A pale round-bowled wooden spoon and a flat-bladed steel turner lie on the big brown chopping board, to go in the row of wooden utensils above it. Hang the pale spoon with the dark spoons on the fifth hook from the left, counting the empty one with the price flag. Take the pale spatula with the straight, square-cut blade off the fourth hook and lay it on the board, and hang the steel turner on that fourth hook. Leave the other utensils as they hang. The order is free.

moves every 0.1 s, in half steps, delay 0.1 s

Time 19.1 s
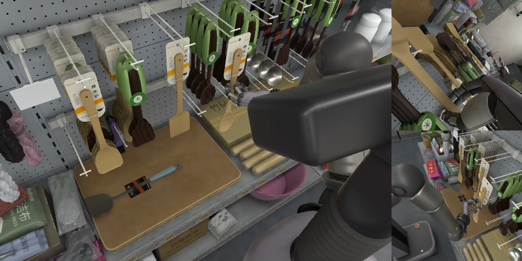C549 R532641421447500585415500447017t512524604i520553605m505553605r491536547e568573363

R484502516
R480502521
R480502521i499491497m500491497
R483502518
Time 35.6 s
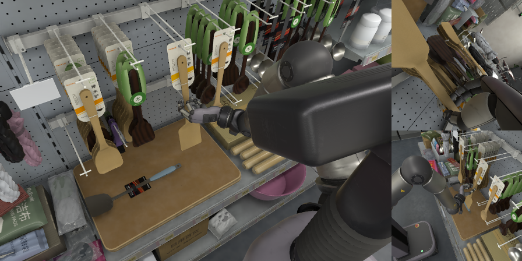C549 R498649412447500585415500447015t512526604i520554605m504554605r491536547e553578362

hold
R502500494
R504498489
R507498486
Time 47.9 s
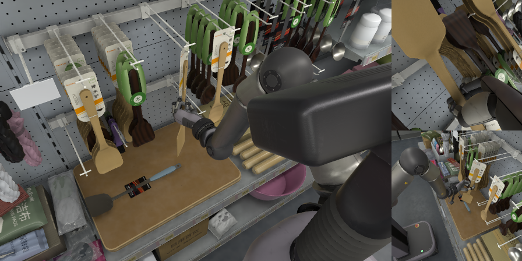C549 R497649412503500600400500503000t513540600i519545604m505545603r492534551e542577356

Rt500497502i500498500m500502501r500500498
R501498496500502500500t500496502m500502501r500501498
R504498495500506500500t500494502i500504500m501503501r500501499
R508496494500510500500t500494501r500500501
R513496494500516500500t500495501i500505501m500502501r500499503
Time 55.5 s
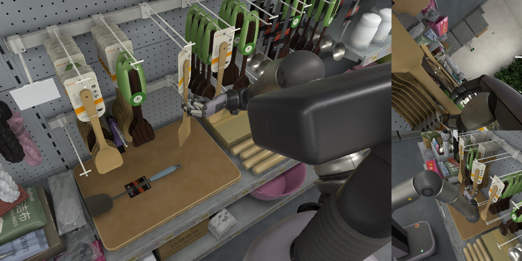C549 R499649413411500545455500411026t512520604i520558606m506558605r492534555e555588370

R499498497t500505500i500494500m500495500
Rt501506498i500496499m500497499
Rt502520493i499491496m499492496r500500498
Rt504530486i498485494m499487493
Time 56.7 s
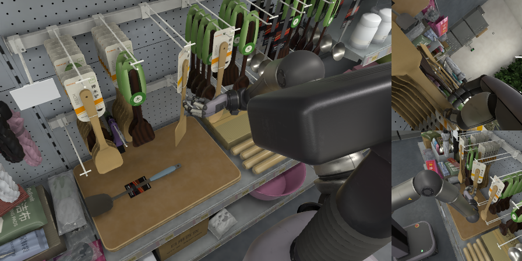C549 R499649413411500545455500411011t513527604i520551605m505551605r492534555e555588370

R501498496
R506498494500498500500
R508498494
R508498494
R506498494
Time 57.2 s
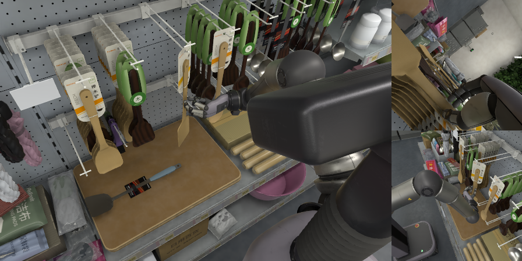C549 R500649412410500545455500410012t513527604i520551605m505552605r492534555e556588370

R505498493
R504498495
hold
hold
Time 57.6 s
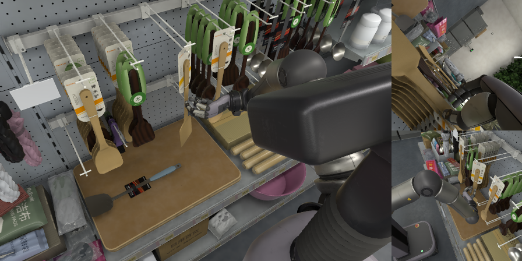C549 R501649412410500544456500410012t513527604i520551605m505552605r492534555e556587370

hold
hold
hold
R497498497t500496500i500505500m500505500
R496498499t500495500i500506500m500506500
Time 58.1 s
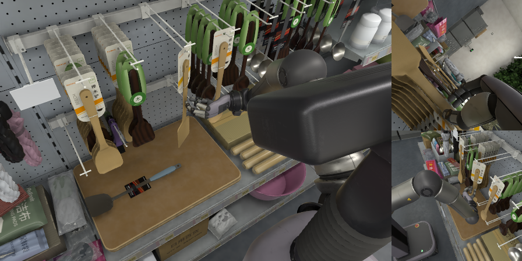C549 R501649412410500544456500410012t513527604i520551605m505552605r492534555e556587370

R494498500
R494498500
R491498501
R489498502
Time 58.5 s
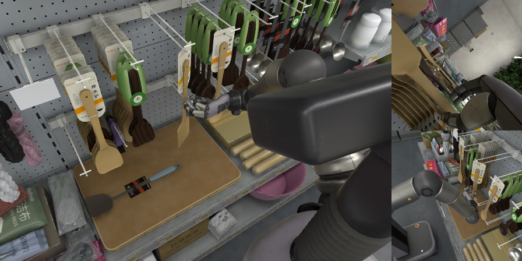C549 R500649412410500544456500410022t513522604i520557605m505557605r492534555e556587370

R486498504
R486500504
hold
hold
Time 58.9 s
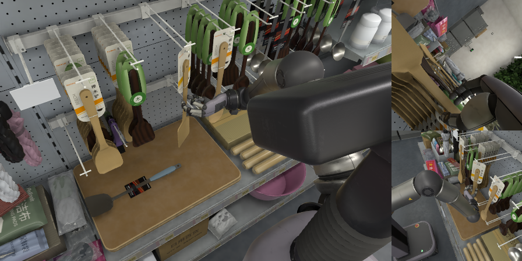C549 R498649413410500544456500410023t513522604i520557605m505557605r492534555e555588370

hold
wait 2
Rt500505500i500496500m500495500
hold
Rt500505500i500496500m500494500
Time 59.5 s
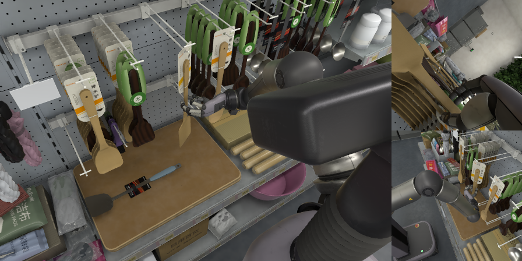C549 R498650413410500544456500410021t513523604i520556605m505557606r492534555e555589370

Rt500502499i500500499m500498499
Rt500507498i500498499m500497498r500500499
Rt501511497i499497499m500495497r500500497
Ri499496499
hold
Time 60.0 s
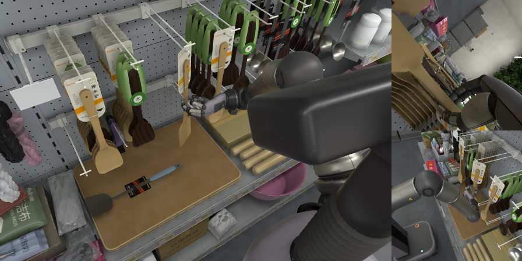C549 R498650413410500544456500410017t513525604i520555605m505555605r492534554e555588370

Rr500500498
Rr500500498
hold
Rr500500498
R499496497
R499496497501504498500
R497494497501508498500r500501498
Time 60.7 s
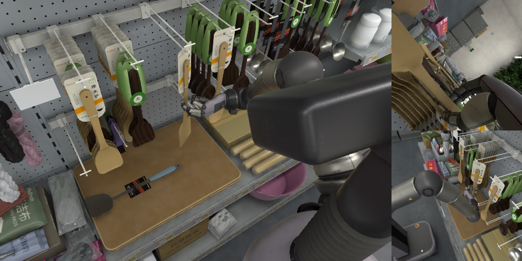C549 R498649413410500545455500410017t513525604i519554605m505555605r492534550e555588370

R496494494500522500500
R496494492500534500500
R495496490500544500500
R496496488500546500500t500510497r500501499
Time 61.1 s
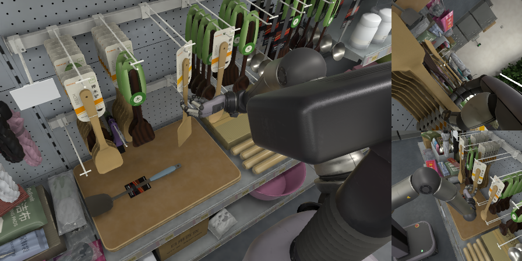C549 R497649413417500556444500417017t513525604i519554605m505554605r492535548e555585368

R496498488500548500500
R495498490500548500500
R495498490500542500500
R496500492501536498500
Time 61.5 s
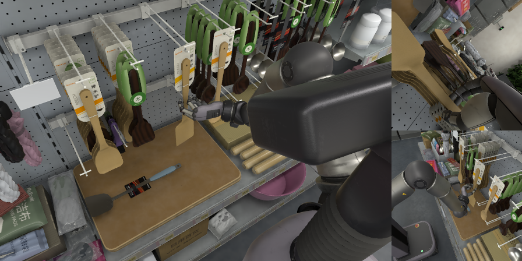C549 R497649413435500576424500435017t513525604i519555605m505555605r492536547e555580365

hold
R499500496500512500500
hold
hold
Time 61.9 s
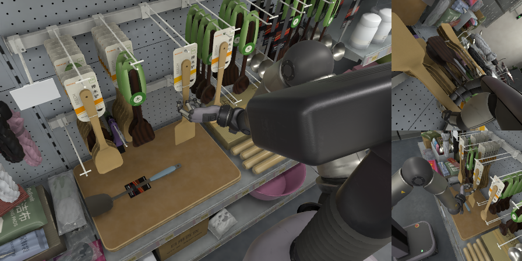C549 R497649412445500584416500445017t513525604i519555605m505555605r492536547e554578363

R499496497
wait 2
R498496493
R499496491
R502494488
R505494487
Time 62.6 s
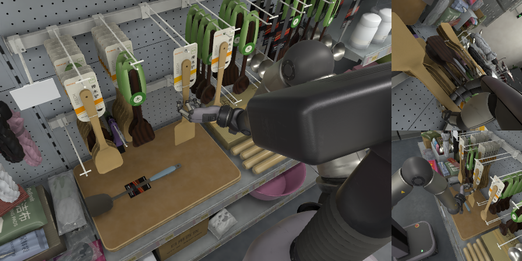C549 R497649412445500584416500445017t513525604i519555605m505555605r492536547e554578363

R507492486
R506492487
R506492487
R506490487
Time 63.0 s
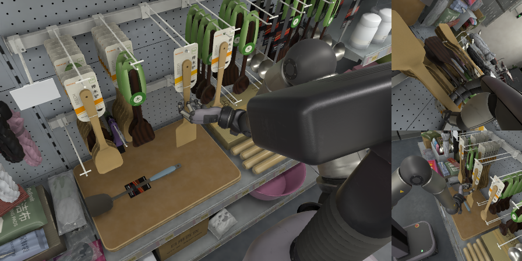C549 R498648410445500584416500445017t513525604i519555605m505555605r492536547e554576362

R506488487
R507488486
R507488486t498509497i500496499
R508488484
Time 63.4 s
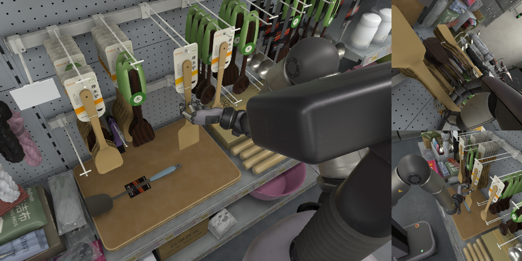C549 R499647408445500584416500445017t515525604i519555605m505555605r492536547e555575361

R508490484
R505492485
Rt496509497
hold
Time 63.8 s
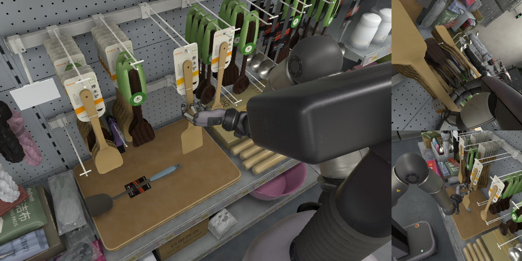C549 R501647406445500584416500445017t515525604i520555605m505555605r492536547e555574360

hold
R499498496
R501500496
R503500492
R503500491
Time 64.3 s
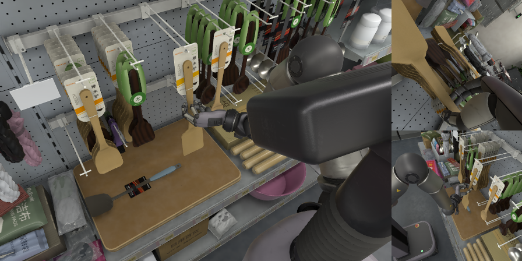C549 R501647406445500584416500445017t514525604i520555605m505555605r492536547e555574360

hold
hold
hold
hold
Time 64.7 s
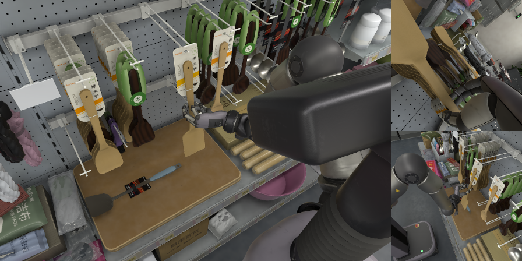C549 R501647405445500584416500445017t513525604i520555605m505555605r492536547e556574360

hold
hold
R499498496
hold
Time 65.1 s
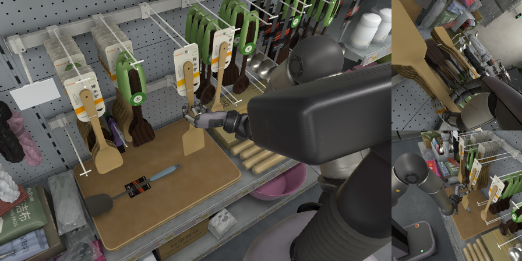C549 R501647405445500584416500445017t513525604i520555605m505555605r492536547e556574360

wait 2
R501498498
R503498499
R504496495
R505494493
R506492489
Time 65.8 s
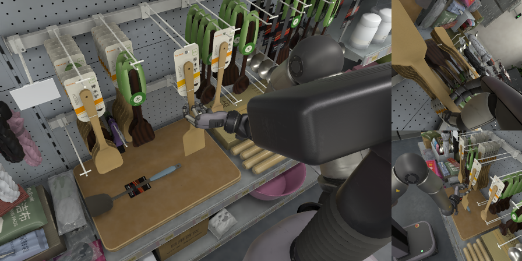C549 R502647405445500584416500445017t513525604i520555605m505555605r492536547e556574360

R506490487
R507492486
R508492484
R508494482
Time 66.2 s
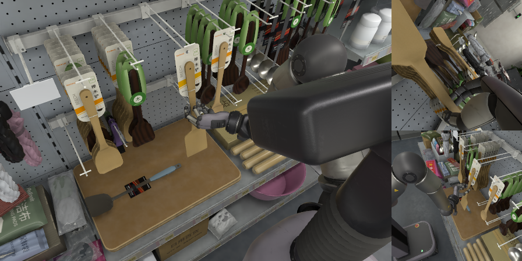C549 R503646403445500584416500445017t513525604i520554605m505555605r492536547e556572359

R508494482
R507496486
hold
hold
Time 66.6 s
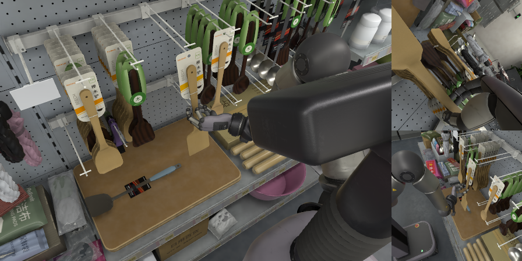C549 R504645401445500584416500445017t512525604i520554605m505555605r492536547e557571358

hold
R499498497
hold
R499502496
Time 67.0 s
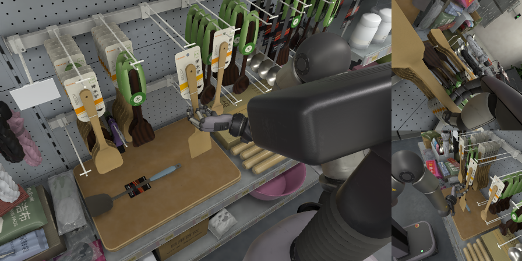C549 R505645401445500584416500445017t512525604i520554605m505555605r492536547e557571358

R501508492500502500500
R503518486499506502500t500509498
R505530480496510505500
R502542477492516512500
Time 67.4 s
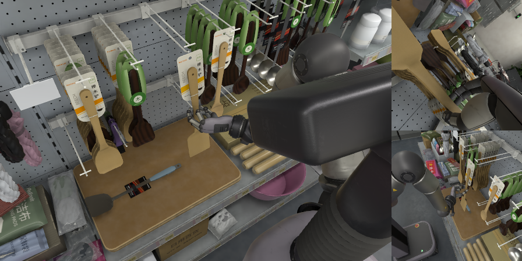C549 R505646400446500584416500446017t512525604i520554605m505555605r492536547e557572359

R496550475488522517500
R494558475482528521500
R491560476480532523500e498580550
R489560477476534526500
